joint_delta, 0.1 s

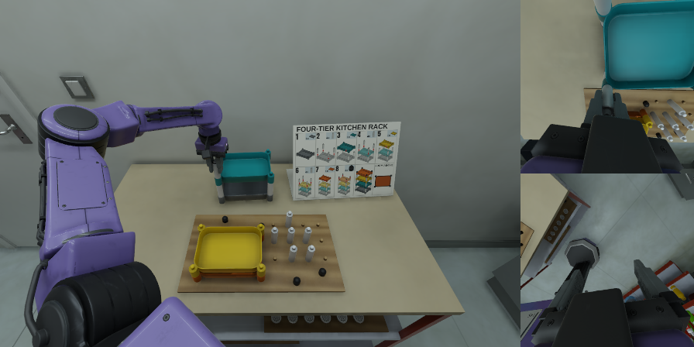R joints 165 -15 -52 100 52 -99 -23, 371 -455 474, 0 0 -100, 0 -100 0, 94. L joints 136 65 20 79 -43 -81 50, 496 540 186, 0 0 -100, 47 -88 0, 21. Torso joints 832. Base. Head 38 44. Camera 114 49 733, 57 44 -69, 61 -79 0

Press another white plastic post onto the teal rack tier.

R501502498500499500498500 L518505493511498492509479 B500500500 E499500
